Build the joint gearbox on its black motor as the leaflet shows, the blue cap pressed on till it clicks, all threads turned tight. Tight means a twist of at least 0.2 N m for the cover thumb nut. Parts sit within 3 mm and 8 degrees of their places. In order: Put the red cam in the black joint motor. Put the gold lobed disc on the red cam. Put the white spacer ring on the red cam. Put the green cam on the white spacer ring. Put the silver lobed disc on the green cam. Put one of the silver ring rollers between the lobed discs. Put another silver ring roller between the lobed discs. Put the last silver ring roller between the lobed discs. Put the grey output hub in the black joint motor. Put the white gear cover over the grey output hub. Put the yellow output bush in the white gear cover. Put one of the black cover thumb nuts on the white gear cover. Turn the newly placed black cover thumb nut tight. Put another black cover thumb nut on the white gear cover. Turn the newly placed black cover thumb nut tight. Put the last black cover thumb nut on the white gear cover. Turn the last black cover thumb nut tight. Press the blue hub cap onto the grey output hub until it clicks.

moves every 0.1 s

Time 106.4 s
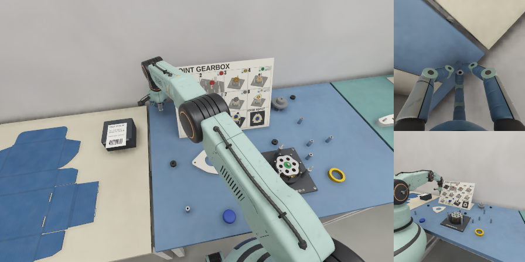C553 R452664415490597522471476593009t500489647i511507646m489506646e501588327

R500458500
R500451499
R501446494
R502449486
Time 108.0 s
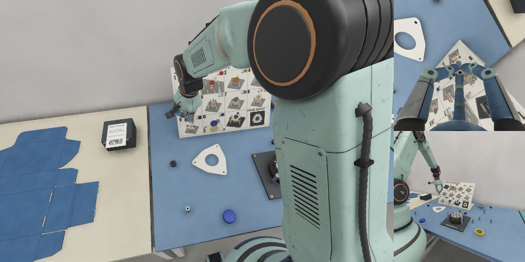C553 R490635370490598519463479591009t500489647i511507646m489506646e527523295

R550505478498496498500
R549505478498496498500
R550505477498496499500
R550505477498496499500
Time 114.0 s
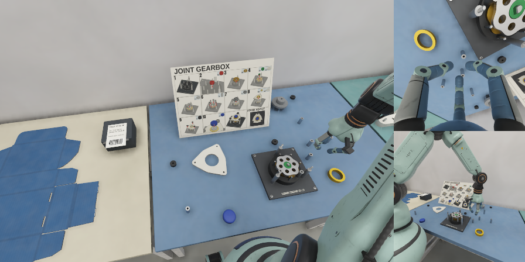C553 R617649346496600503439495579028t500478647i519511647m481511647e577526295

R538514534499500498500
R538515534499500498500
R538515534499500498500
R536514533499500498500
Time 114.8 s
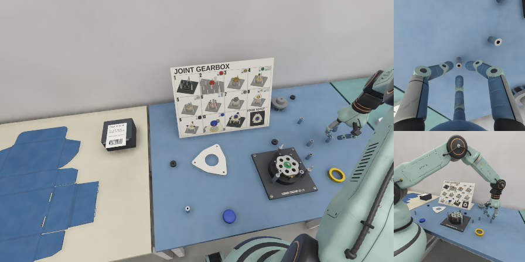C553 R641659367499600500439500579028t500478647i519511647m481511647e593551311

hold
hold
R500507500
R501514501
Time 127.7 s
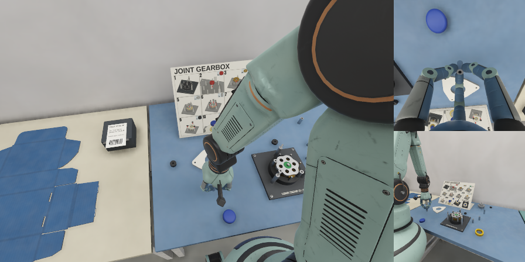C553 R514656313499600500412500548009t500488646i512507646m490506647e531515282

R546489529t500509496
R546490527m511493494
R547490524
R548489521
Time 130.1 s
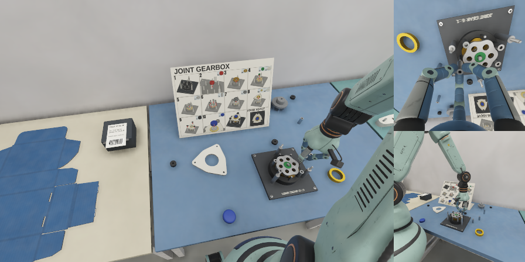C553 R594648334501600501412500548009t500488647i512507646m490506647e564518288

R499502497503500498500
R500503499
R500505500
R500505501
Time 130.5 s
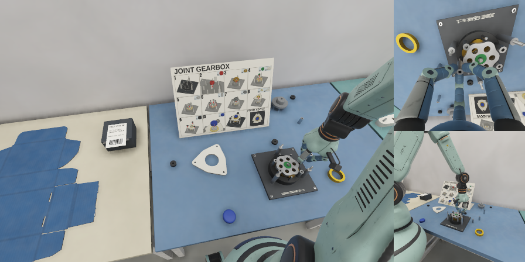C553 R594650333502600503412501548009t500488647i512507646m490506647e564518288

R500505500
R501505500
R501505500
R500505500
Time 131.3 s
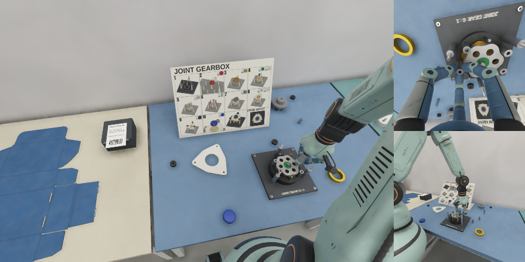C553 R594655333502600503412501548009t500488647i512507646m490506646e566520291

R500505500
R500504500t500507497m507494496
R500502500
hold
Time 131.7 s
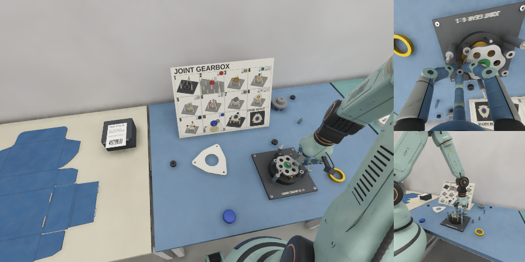C553 R594656333502600503412500548009t500488647i512507646m490506647e566521292

Rt500505497i495497498m506496497
Rt500502499i498499499m502499499
Rt500499500i501500500m499501500
Rt500497500i503502500m497502500
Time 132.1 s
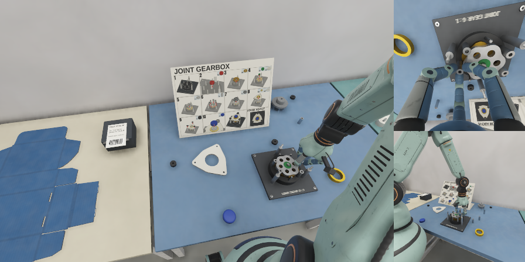C553 R594656333502600503412500548012t500487647i513507646m489507647e566521292

Rt500496500i504502500m496502500
hold
Rt500497500i501500500
Ri499500500
Ri499500500
hold
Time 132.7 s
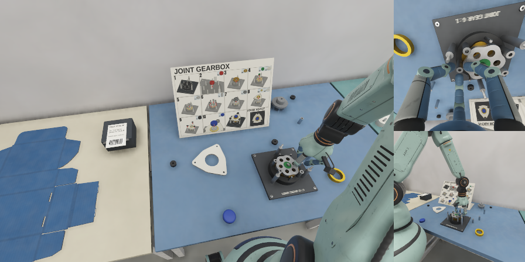C553 R594656333502600503412500548019t500482647i516509646m485508647e566521292

hold
R501487501
R505477503t500496500i504502500m496503499
R519483513499500500500
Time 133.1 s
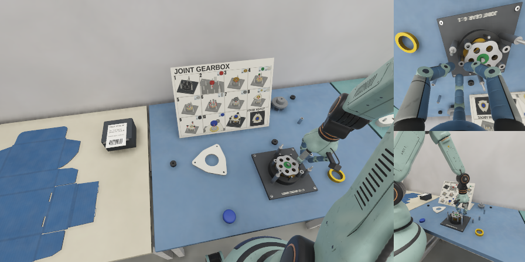C553 R595650335502600503412501548023t500480647i517509646m484509647e565518289

R534498524498500501500i503502500
R539510527498500502500m498501500
R533517522498500502500
R520520514
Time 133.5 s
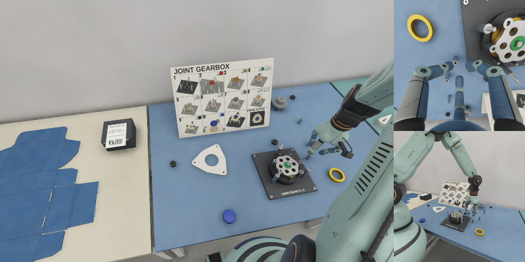C553 R610654344499600500412500548028t500478647i519511646m481511646e574526297

R508520506
R502513502
hold
hold
hold
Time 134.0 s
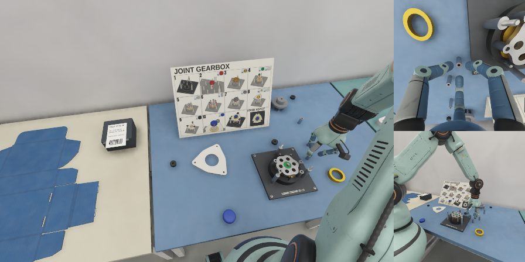C553 R611659345500600500412500548028t500478647i519511646m481511646e577530301

R500508501
R501515502
R502517502
R501514500
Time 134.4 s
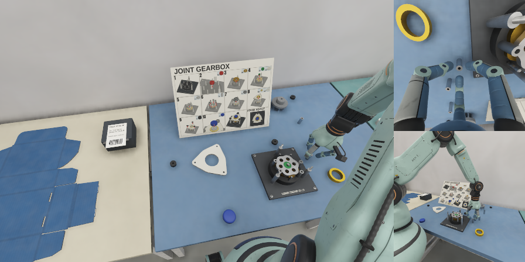C553 R612664346500600500412500548028t500478647i519511646m481511646e579533304

R500508499
hold
hold
Rt500505500i496498500m503498500
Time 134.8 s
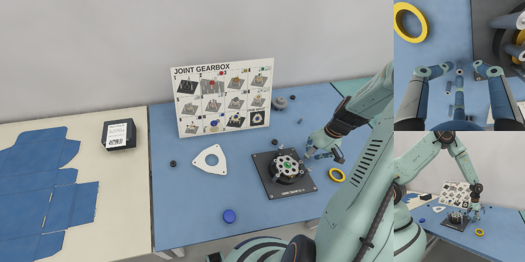C553 R612666346500600500412500548027t500478647i519511646m481511646e580534305

hold
Rt500505500m503498500
Rt500505500i496498500m504498500
Rt500505500i496498500m504498500
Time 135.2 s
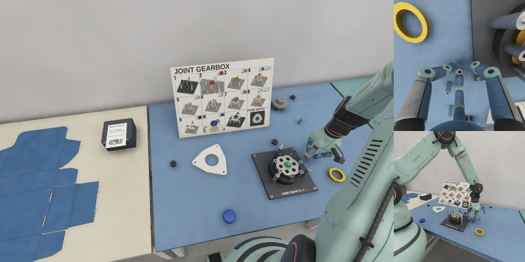C553 R612666346500600500412500548017t500485647i514508646m485509646e580534305

Rt500505500i496498500m504498500
Rt500505500i496497500m504498500
Rt500501500i498499500m504498500
Rt500502498i497498498m502498498
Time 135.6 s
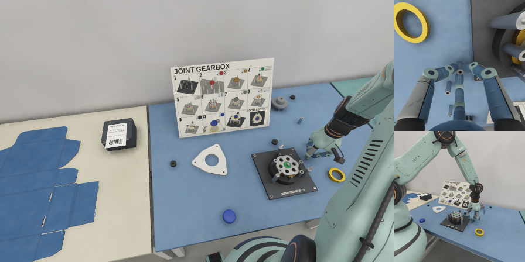C553 R612666346500600500412500548011t500488647i512507647m488507647e580534305

Rt500506497i493496496m506496496
Rt500510495i489494493m510494494
hold
Rt500508496i490493494
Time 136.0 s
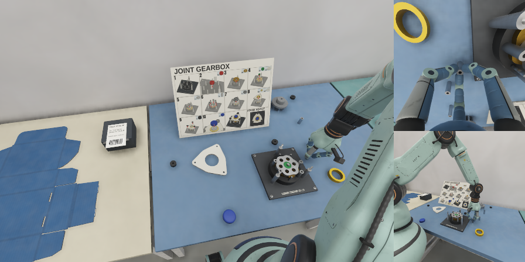C553 R612666346500600500412500548009t500489646i511507646m488507646e580534305

hold
hold
R500487500
R499474500
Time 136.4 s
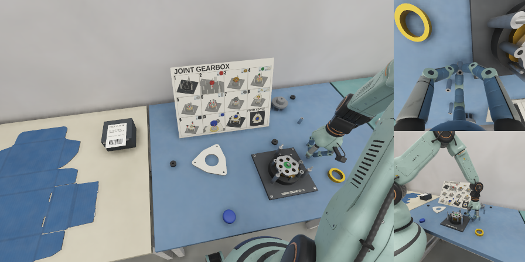C553 R612662346500600500412500548009t500489646i511507646m488507646e579533303

R495462496
R489458490
R478465480
R468479470
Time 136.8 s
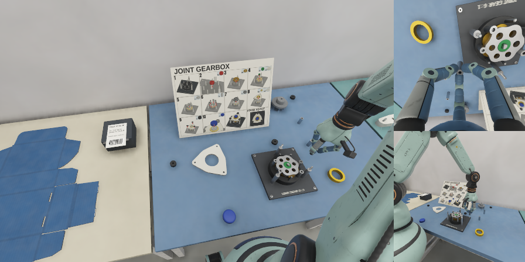C553 R605647340500600501412500548009t500489646i511507646m488507646e571522293

R463488465
R460493463
R460495463
R464497467
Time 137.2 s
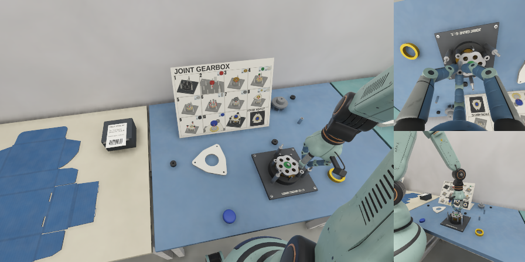C553 R588644324501600501412500548009t500489646i511507646m488507646e560514280

R474505476
R486512487
R495511496
R498506499i491494495m511495495
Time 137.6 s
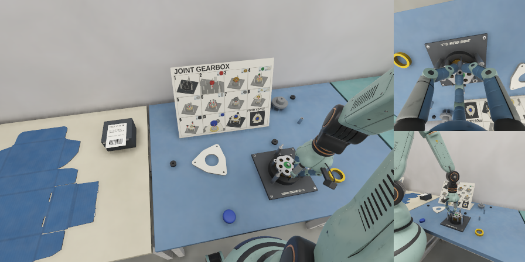C553 R582648319500600500412500548009t500489646i511507646m488507646e557512278

R499502500
R500501500
hold
hold
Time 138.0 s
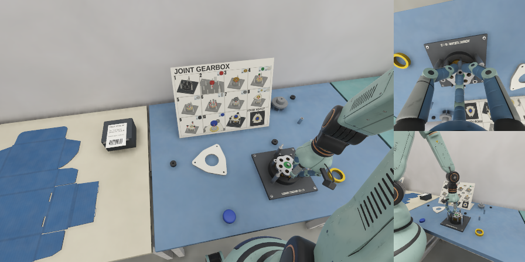C553 R582648319500600500412500548009t500489646i511507646m489507646e557513279

hold
R499500500501500500500
R499501500502500499500
R499503499
R499505499
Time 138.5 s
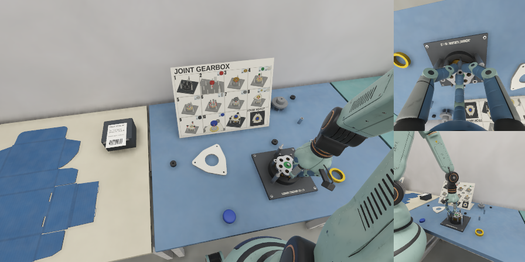C553 R582649319501600502412500548009t500489646i511507646m489507646e557513279

R500505500
R500505500
R500505500
R500505500
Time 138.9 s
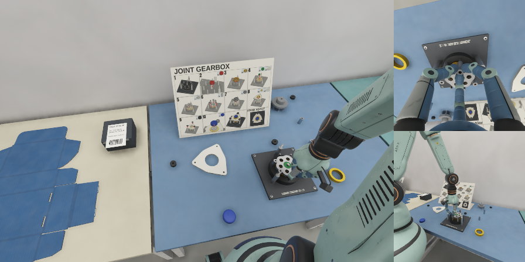C553 R581651319501600502412500548009t500489646i511507646m489507646e558513281

R500505500
R500506501
R500506501
R500505501
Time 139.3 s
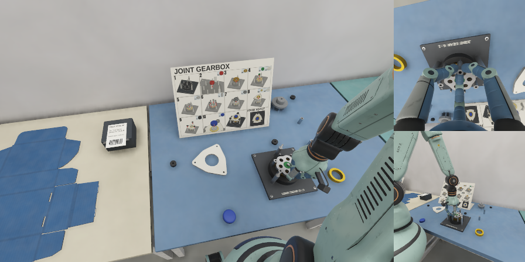C553 R581654319501600502412500548009t500489646i511507646m489507646e559515283

R500505500
R500505500
R500504500
R500500500
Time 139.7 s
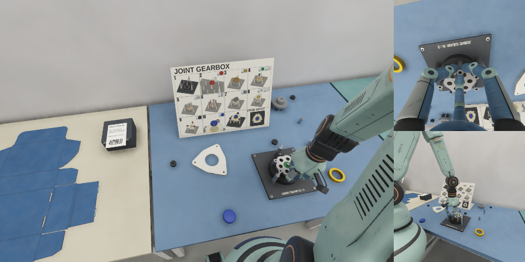C553 R581655319501600502412500548009t500489646i511507646m489507646e560515285

hold
hold
hold
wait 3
R500499501
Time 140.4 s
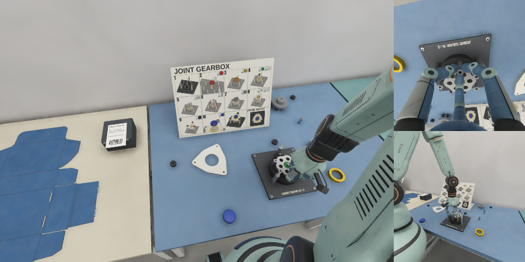C553 R581655319501600502412500548009t500489646i511507646m489507646e560515284

hold
R501501501
R501503501
R500503500
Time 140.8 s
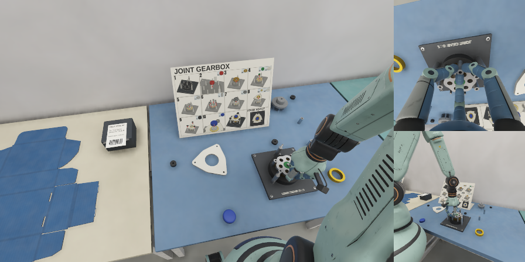C553 R582655319501600502412500548009t500489646i512507646m489507646e560516285

R500503500
hold
Rt500506497i492496496m508495495
R500500500t500502499i497498499m503498499
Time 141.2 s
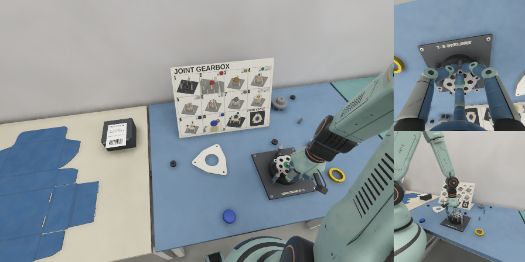C553 R582656319501600502412500548009t500489646i512507646m489507646e561516285

Rt500499500i501500500m499500500
Rt500497500i503501500m497502500
Rt500496500i504502500m496502500
hold
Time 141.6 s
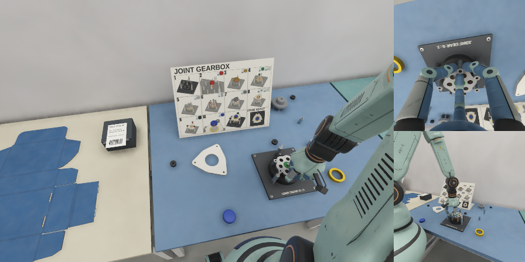C553 R581656319501600502412500548015t500486646i515508646m487508646e561516285

Rm499501500
Rt500497500i499500500
Ri499500500m499500500
Rm499500500
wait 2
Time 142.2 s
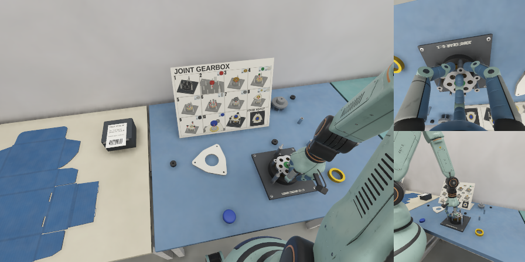C553 R581656319501600502412500548020t500482647i515509647m484509647e561516285

R501488501
R502477505500501500500t500496500i504502500m497502500
R509481520500506500500
R517493536499511501500i503502500
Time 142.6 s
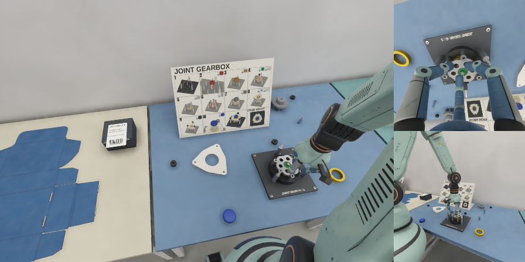C553 R584649325501600502415500553026t500479647i518510647m482511646e559514282

R523502545499513501500
R526506547500513500500m499500500
R528507543500513500500
R531506539500514500500
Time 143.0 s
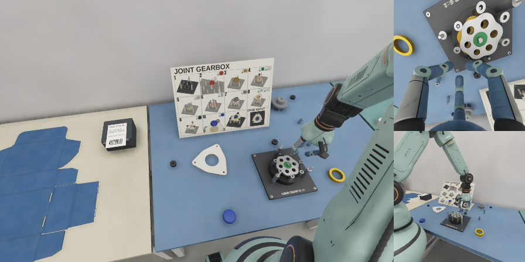C553 R596651344500600500428500569028t500478647i519511647m481511647e566522294

R536506537500514500500
R539507533500513500500
R540508531500513500500
R538508527500512500500
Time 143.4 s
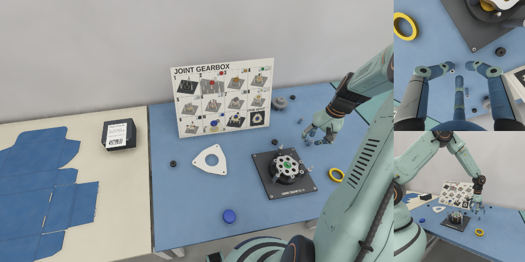C553 R613654358499600499443500582028t500478647i519511647m481511647e576532304

R526513518500508499500
R513516509501504499500
R504511503
hold
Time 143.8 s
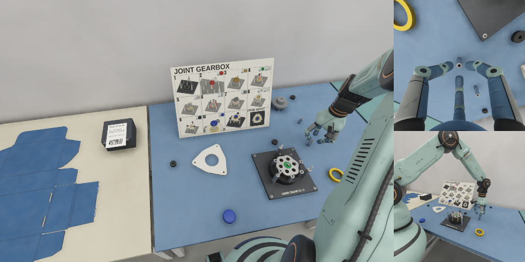C553 R618659362500600500447500585028t500478647i519511647m481511647e581539309

hold
hold
R501508501
R501515502
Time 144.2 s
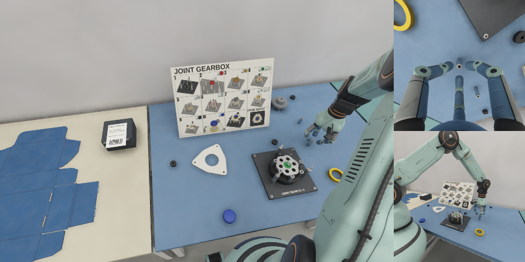C553 R619661362500600500447500585028t500478647i519511647m481511647e582540310

R501516502
R500513500
R500508499
hold
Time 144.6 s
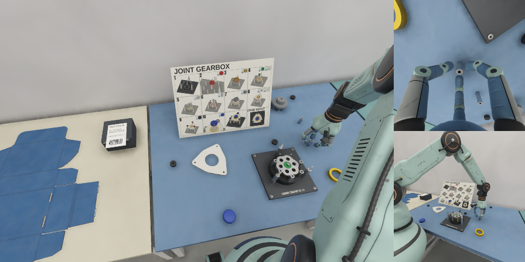C553 R619666362500600500447500585028t500478647i519511647m481511647e583543312

hold
Rt500505500i496498500m504498500
hold
Rt500505500i496498500m504498500
Rt500505500i495497500m504497500
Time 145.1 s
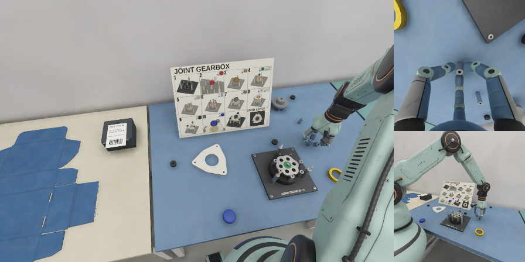C553 R619666362500600500447500585020t500483647i516509647m484509647e583543312

Rt500505500m504497500
Rt500505500i495497500m504497500
Rt500505500i495497500m505498500
Rt500501499i498499499m502499499
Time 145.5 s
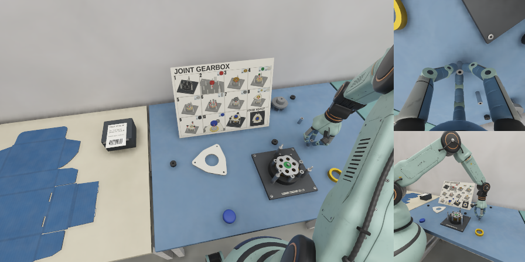C553 R619666362500600500447500585011t500488647i512507648m487507647e583543312

Rt500504497i494496496m506497496
Rt500507495i490494493m510494493
Rt500509496i489494493m511494493
hold
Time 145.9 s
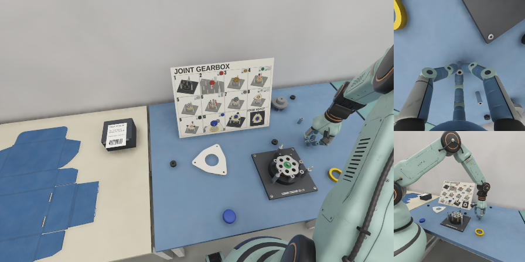C553 R619666362500600500447500585009t500488646i511506646m488506646e583543312

hold
R499488500500501500500m510495495
R497477497500502500500
R488475484500508500500
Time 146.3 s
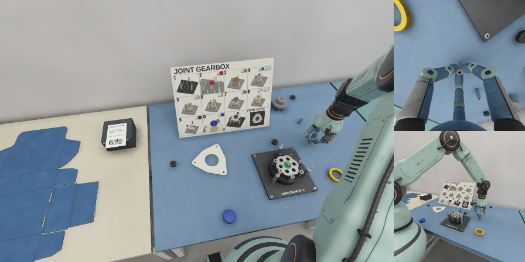C553 R618661362500600500449500586009t500489646i511507646m488506646e581540309

R478480472500515500500
R471483471500518500500
R467485475499518501500
R464486482499518501500
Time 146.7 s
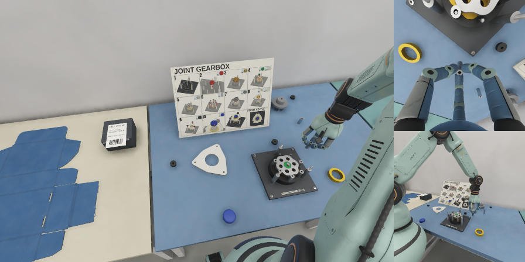C553 R606653350500600500471499596009t500489646i511507646m488506646e573528301

R462486486499518500500
R461486488499519500500
R460486489499519501500
R460486490500518501500
